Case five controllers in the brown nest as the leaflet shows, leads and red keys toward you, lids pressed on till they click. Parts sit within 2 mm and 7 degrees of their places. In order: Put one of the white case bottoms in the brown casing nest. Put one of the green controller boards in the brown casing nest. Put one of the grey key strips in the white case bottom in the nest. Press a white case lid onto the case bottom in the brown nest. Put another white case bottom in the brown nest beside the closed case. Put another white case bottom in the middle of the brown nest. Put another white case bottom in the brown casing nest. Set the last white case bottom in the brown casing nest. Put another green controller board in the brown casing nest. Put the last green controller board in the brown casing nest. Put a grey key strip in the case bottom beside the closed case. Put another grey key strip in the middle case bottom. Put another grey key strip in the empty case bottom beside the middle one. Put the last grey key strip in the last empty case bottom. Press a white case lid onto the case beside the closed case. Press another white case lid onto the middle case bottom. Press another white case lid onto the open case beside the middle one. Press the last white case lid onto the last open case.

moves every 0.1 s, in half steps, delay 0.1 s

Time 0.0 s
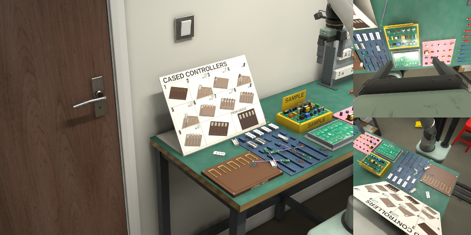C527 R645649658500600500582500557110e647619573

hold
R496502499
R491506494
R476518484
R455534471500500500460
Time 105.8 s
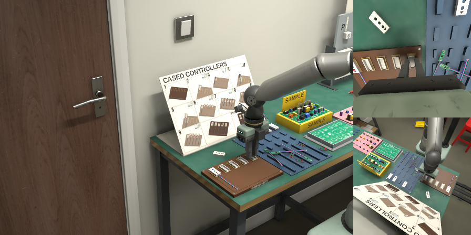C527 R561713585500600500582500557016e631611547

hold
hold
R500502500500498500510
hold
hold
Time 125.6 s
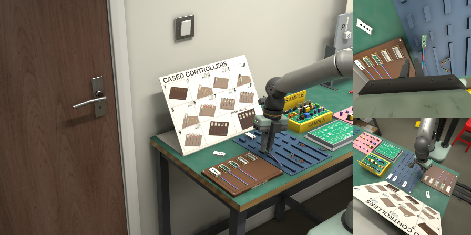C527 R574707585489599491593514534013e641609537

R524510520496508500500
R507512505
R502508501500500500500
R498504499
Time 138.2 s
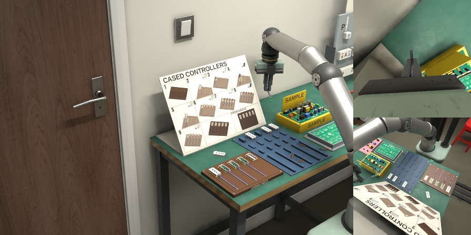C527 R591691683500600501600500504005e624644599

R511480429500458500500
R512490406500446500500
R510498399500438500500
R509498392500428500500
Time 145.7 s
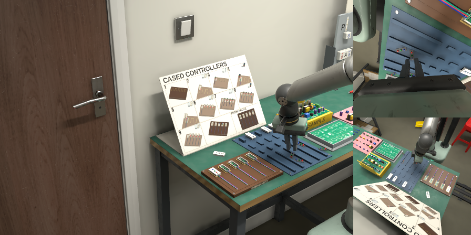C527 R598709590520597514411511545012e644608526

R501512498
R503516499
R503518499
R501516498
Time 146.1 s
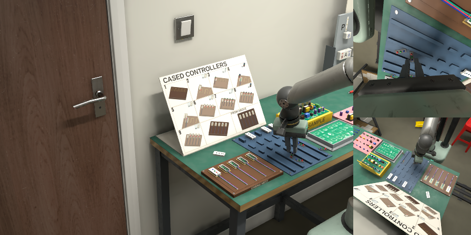C527 R599711590518597515411510544012e644608527

R500514500
R502510501
hold
R500500500
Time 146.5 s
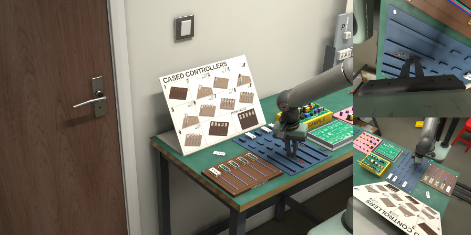C527 R599714590518597515411510544012e644608529

R500500500500500500488
hold
hold
hold
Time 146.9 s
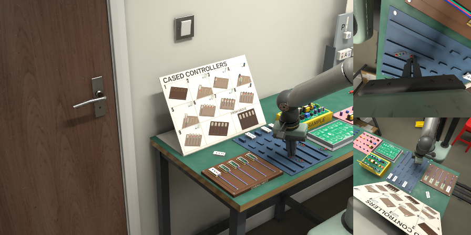C527 R599714589518597515411510544004e644608528

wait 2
R504498501
R502490501
R500480500500500500500
R493478497500496500500
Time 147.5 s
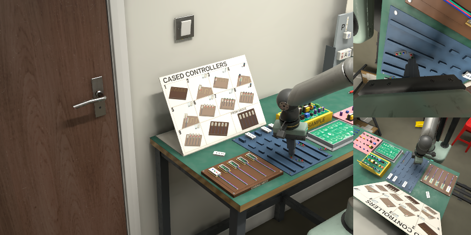C527 R599713590518597515411510544000e644608528

R483486495499492502500
hold
R498500499500498500500
hold
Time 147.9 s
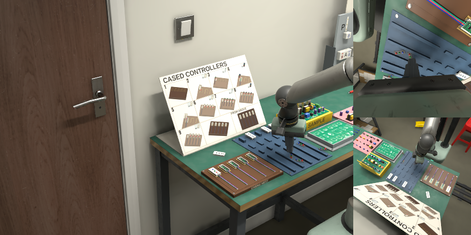C527 R596710589517597515409509541000e644608526

R500498500500500500528
R499494502
R497488501
R498486499
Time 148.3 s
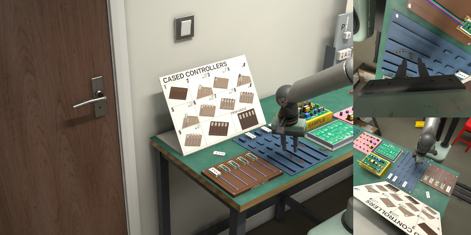C527 R596709589517597515409509540028e645608526

R500488500
hold
hold
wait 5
R501502498496496505480
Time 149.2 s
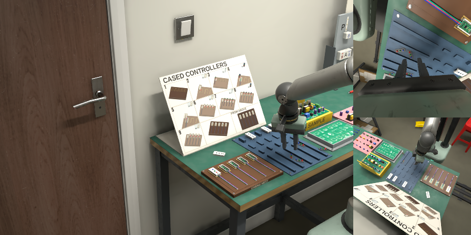C527 R596707589517597515409509540028e645608524

R503504497489490511500
R507506499483484517500
R508510497481482520500
R506510496484486517500
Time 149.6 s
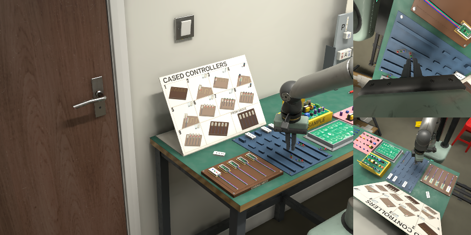C527 R597708589508599508406505533006e646608523

R503508499489492511500
R502506501494496504500
hold
hold
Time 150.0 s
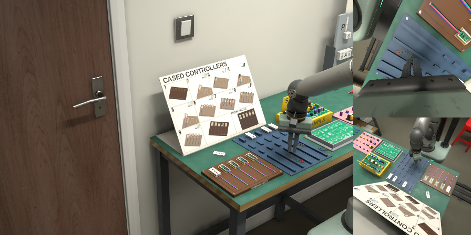C527 R598709588499600500403499526006e646608524

R500502500
hold
R500500500
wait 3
R500502500
R500506500
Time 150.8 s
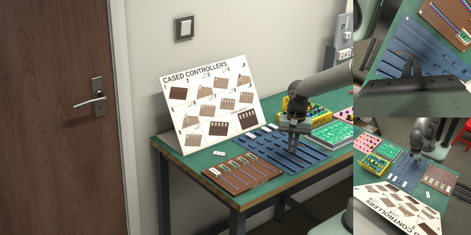C527 R598710588499600500403499526006e646608524

R500512500
R501516498
R501518498
R500518500
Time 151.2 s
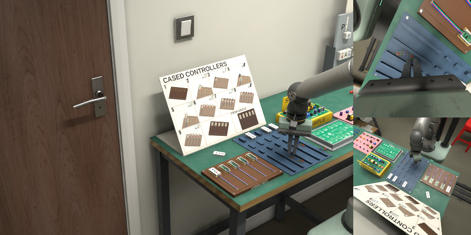C527 R598712588499600500403499526006e646608525

R499514502
R500508500
hold
hold
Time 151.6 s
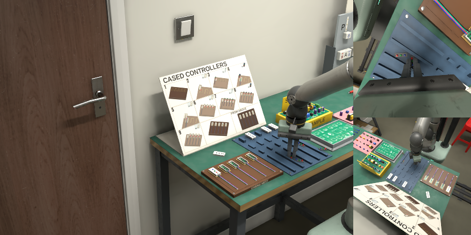C527 R598715588499600500403499526006e645608527

R500500500500500500494
hold
hold
hold
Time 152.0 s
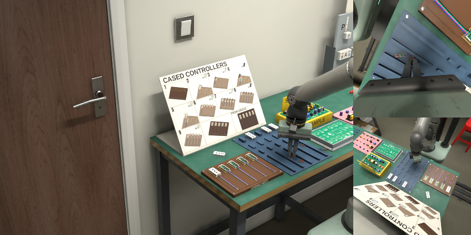C527 R598715588499600500403499526004e646608527

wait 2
R500494500
R498486499
R496480499
R490480498500498500500
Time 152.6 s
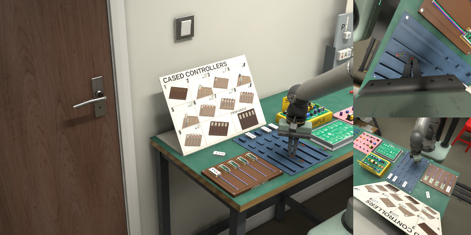C527 R598713588499600500403499526004e646608526

R471484491500488500500
R449492482500478500500
R422494473500468500500
R403494468500462500500
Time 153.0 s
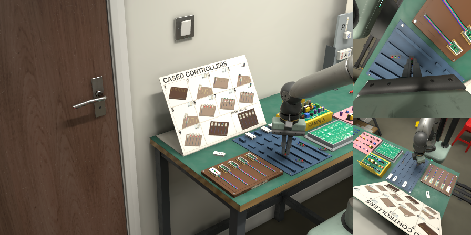C527 R589710585500600500401500514004e645608527

R394494464500458500500
R390494463500456500500
R390494463500456500500
R390494463500456500500
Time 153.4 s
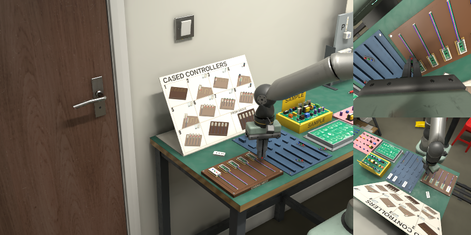C527 R566709577500600500402501481004e639609538

R392494463500456500500
R397494466500458500500
R415498470500466500500
R435502479499474502500
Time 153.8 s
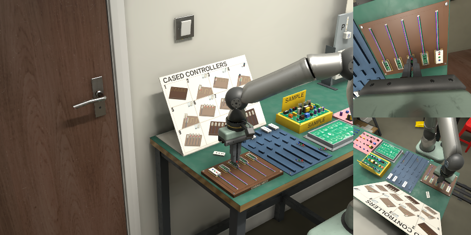C527 R545707570501600501412501453004e626614552

R464508488499486502500
R487512495500494500500
R496510499
R499508502
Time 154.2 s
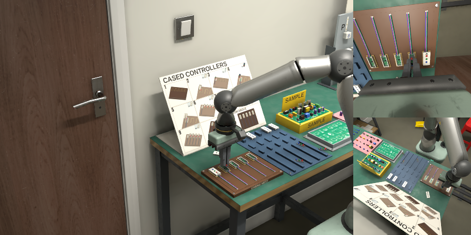C527 R536709566501600501419501442004e619618557

hold
hold
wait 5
R500502500499500502500
R500502500499500504500
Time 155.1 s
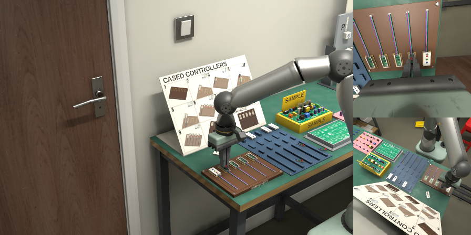C527 R536710567501600501418501442004e619618557

R500506500
R501508498
R500508500
R500506500
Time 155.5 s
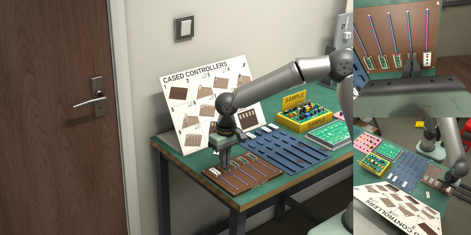C527 R535711567499600500418499442004e619618557

hold
hold
hold
R500500500498500499510
hold
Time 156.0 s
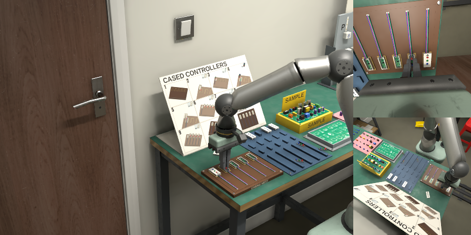C527 R535712567499600500418499442004e619618557

hold
hold
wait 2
R500494500
R502488501
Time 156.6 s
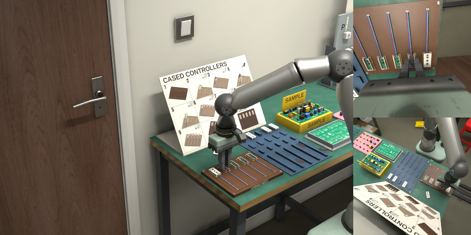C527 R535712567500600499418499442014e619618558

R504482501500502500500
R511482504500508500500
R534488511498522499500
R560494522497536497497
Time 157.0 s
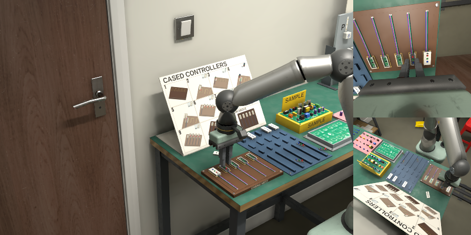C527 R536709567500600499418499443014e621617556

R586498532496552494500
R605500540496564494500
R614498543493570495500
R613498541493570495500
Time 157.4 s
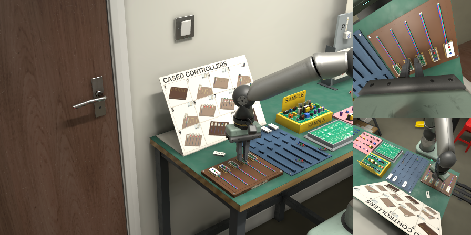C527 R555708574502600496402501480011e632612548

R615498541493570495500
R615498541493570497500
R614498543490570498500
R614498543490570498500
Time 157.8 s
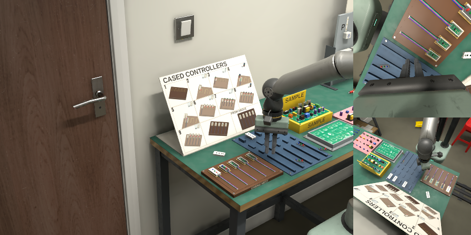C527 R580707583500599490406503533011e642609536

R613500541492570499500
R613500541493570501500
R612498543493570501500
R609498541493568501500
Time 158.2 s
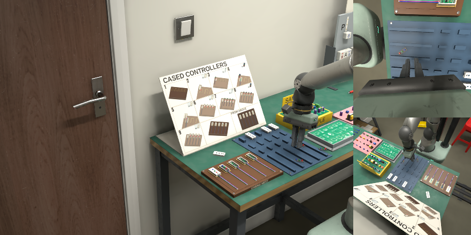C527 R602707591493599485432506573011e646608529

R594502533495556502500
R573506527497544503500
R543510517499526502500
R519512506500510500500
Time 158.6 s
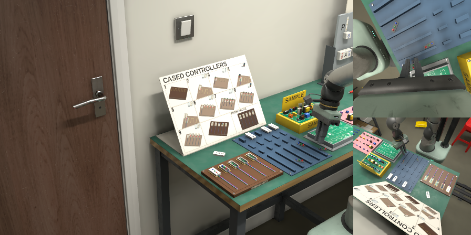C527 R626707600482597486476509597011e648608529

R504510500
R500508500501500498500
hold
hold
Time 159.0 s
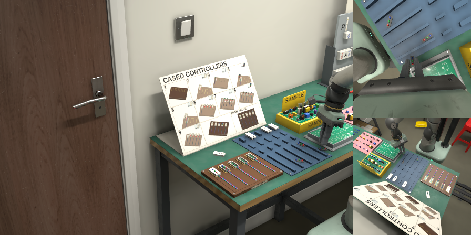C527 R629710601482597487481509598011e648608530

R500500500
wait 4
R500502500
R500506500
R500512500
R501516498
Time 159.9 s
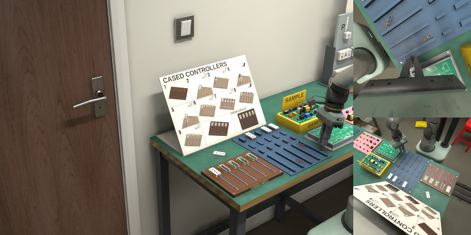C527 R629710601482598488481509598011e648608530

R501518498499502497500
R501518498
R501514498500500500500
R500508500
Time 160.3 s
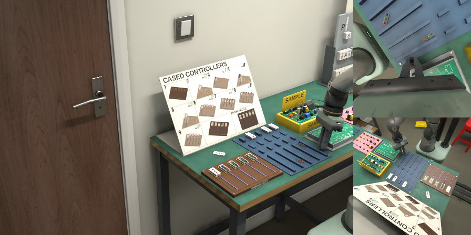C527 R629714601483598487482510598011e648608532

hold
hold
R501500498500500500489
hold
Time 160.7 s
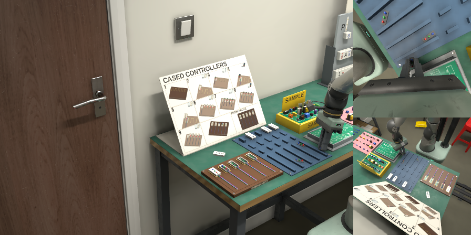C527 R629715600483598487482509598011e648608533

R500500500
hold
hold
hold
R500492500
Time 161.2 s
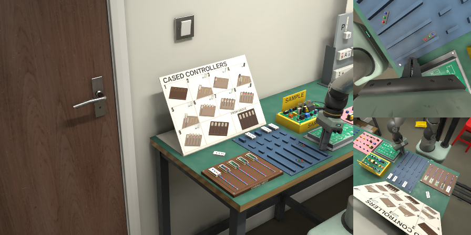C527 R629715600483598487482509598004e648608533

R500484500
R496480499500502500500
R486480497500504500500
R460486488501514498500
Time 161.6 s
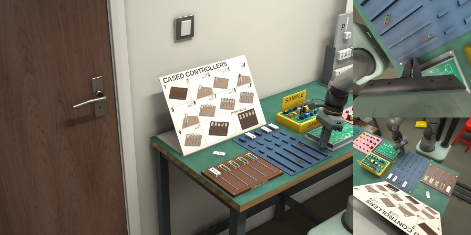C527 R628712600483598487482509598004e648608531

R433492480502526494500
R407494469503536493500e489502468
R389496464502542494500e487502473
R383496464502544494500
